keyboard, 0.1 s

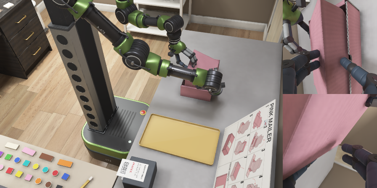R 287 1008 979, 20 41 89, -17 -88 44, 46, tips 0 -32 146, 12 31 146, -12 31 146. L 168 982 1051, 54 70 -46, -60 71 38, 38, tips 0 29 146, 12 -27 147, -12 -26 146. Base. Camera 1096, -7 75 66, 100 9 0

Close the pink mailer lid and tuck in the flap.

R> x1 L> a4 f4 w2 x3 index 0 -1 0 middle 0 -1 0
